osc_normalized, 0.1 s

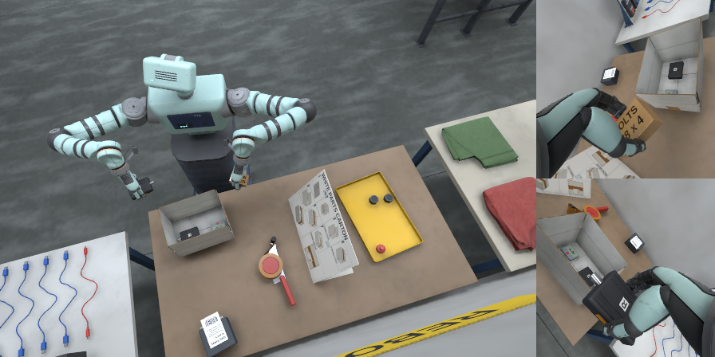R 419 -204 351, -16 -6 -99, 91 37 -17, 56, tips 13 6 105, 18 74 105, 3 75 105. L 421 197 354, -16 7 -98, -91 37 18, 38, tips 12 -12 104, 17 -63 105, 4 -63 106. Base. Camera 967 286 1480, -43 2 -90, 9 100 -2

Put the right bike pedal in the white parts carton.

[0.000, 0.000, 0.000, 0.000, 0.000, 0.000, -0.03, 0.000, 0.000, 0.000, 0.000, 0.000, 0.000, 0.000, 0.000, 0.000, 0.000, 0.000, 0.000, 0.000, 0.000, 0.000, 0.41, 0.000, 0.000, 0.000, 0.000, 0.000, 0.000, 0.000, 0.000, 0.000, 0.003, -0.047, -0.003]
